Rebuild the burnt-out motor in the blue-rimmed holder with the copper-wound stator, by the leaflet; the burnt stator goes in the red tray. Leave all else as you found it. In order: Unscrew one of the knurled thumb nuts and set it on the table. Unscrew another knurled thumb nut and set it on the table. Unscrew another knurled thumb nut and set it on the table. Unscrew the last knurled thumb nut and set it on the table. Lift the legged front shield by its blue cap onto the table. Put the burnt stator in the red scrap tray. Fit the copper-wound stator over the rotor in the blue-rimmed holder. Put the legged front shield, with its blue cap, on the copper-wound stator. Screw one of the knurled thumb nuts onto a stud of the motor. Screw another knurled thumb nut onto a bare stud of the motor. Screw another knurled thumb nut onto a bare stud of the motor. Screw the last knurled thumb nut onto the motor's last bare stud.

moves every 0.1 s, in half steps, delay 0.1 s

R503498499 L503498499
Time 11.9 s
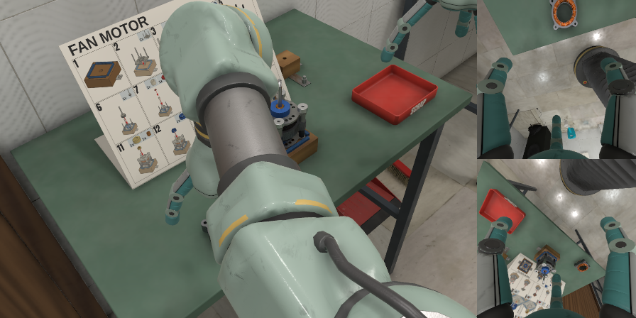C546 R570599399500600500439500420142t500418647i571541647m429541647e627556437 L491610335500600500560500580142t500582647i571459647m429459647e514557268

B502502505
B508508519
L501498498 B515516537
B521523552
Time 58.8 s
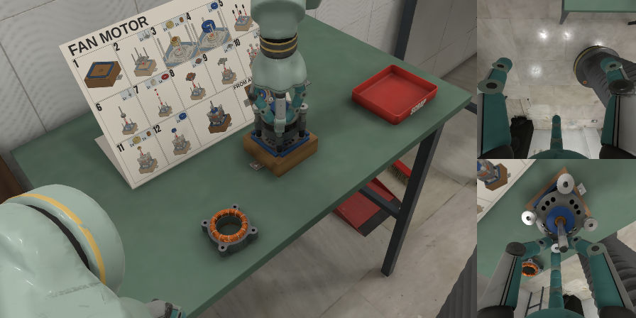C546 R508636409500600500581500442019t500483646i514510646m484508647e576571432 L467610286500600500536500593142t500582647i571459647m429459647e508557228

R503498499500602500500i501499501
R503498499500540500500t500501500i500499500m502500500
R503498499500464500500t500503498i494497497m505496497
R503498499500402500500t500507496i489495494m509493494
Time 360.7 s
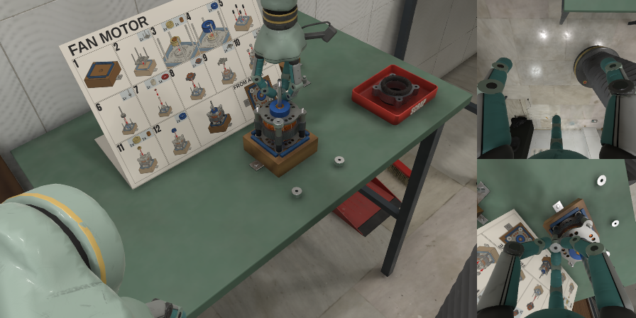C546 R511636431500600500475500403017t500482645i514508646m486507646e582572436 L467610286500600500536500593142t500582647i571459647m429459647e508558228

R501496498500344500500m502499500
R501498498500368500500t500501500i497498498m503500499
R503498499500414500500t500504499i492495496m508497497
R502498501500482500500t500507497i488492493m511495494
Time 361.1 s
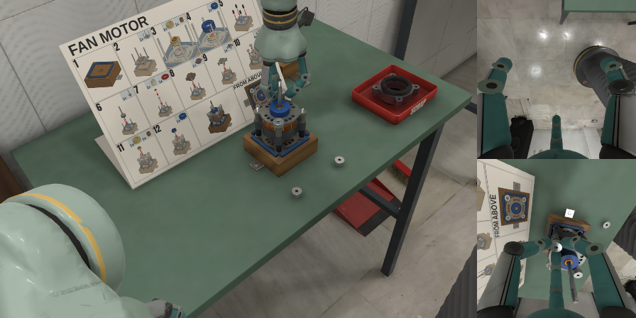C546 R511636431500600500542500409016t500483645i514509646m487507645e581571436 L467610286500600500536500593142t500582647i571459647m429459647e508558228

R503498499500556500500t500504498i493494496m506498497
R503498499500612500500t500504498i492493496m507498497
R502496501500642500500t500505498i492493495m507496496
R502496501500654500500i490494495m507495496
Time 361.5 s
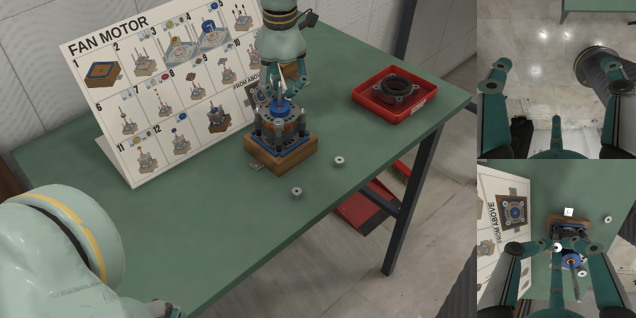C546 R511636431500600500516500401014t500483645i513508646m488507645e581571436 L467610286500600500536500593142t500582647i571459647m429459647e508558228

R503496499500658500500t500507497i489494494m508494495
R503496499500634500500t500503499i494497497m504497498
R504496498500588500500t500499500i501500500m500501500
R504496498500518500500t500500499i501500500
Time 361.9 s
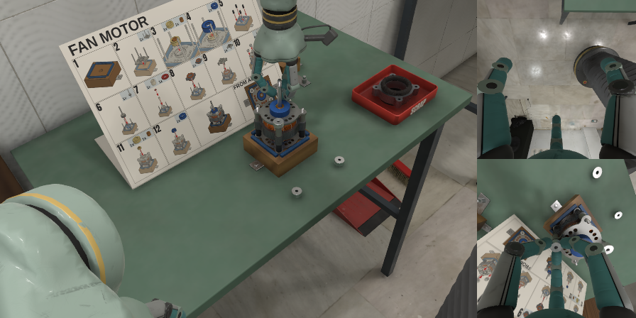C546 R511636431500600500440500420015t500483645i514507646m488507645e582574436 L467610286500600500536500593142t500582647i571459647m429459647e508558228

R504498498500444500500t500501500i499501500m501499500
R504498498500388500500t500501500
R503498499500356500500
R503498499502344501500m502499499
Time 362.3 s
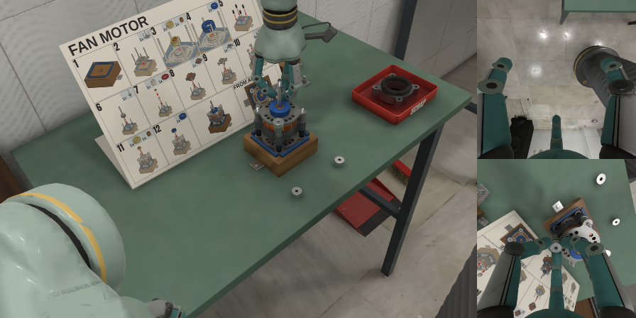C546 R511636431500600500474500403017t500482646i514509646m487507646e582573436 L467610286500600500536500593142t500582647i571459647m429459647e508558228

R501498498502342501500i499498500
R501498498500366500500i497497499m503498499
R503498499500414500500t500505498i492494495m507496496
R503496499500484500500t500508497i488492493m511495495
